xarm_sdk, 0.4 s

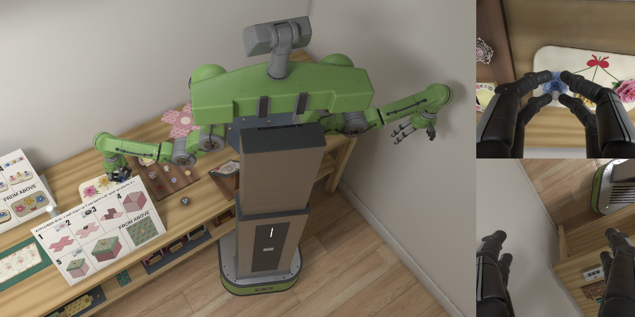R 79 -609 273, 0 -1 -100, 0 100 -1, 126, tips 18 -74 147, 18 74 147, -18 74 147, -18 -74 147. L 149 617 77, 0 0 -100, -43 90 0, 9, tips 18 13 147, 18 -13 146, -18 -12 147, -18 12 147. Base. Camera -792 218 1602, 54 -7 -84, -12 -99 0
right.set_servo_cartesian([78.6, -608.5, 273.2, -179.7, 0.1, -180.0])
right.set_gripper_position(850)
right.move_thumb(18.4, -73.8, 146.7)
right.move_index(18.4, 73.7, 146.7)
right.move_middle(-18.4, 73.7, 146.7)
right.move_ring(-18.4, -73.7, 146.7)
left.set_servo_cartesian([148.7, 617.4, 77.0, 179.9, 0.0, -154.7])
left.set_gripper_position(63)
left.move_thumb(18.4, 12.7, 146.6)
left.move_index(18.4, -12.6, 146.3)
left.move_middle(-18.4, -12.1, 146.7)
left.move_ring(-18.4, 12.1, 146.7)
base.move(0.0, 0.0, 0.0)

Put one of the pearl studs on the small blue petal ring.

right.set_servo_cartesian([78.6, -608.5, 273.2, -179.8, 0.1, -180.0])
right.move_middle(-18.4, 73.6, 146.7)
left.set_servo_cartesian([148.9, 617.7, 65.9, 179.8, 0.0, -154.7])
left.set_gripper_position(62)
left.move_thumb(18.5, 12.2, 146.6)
left.move_index(18.4, -12.8, 146.3)
left.move_middle(-18.4, -9.1, 144.7)
left.move_ring(-18.4, 8.4, 145.5)
base.move(-0.2, 0.0, 0.0)
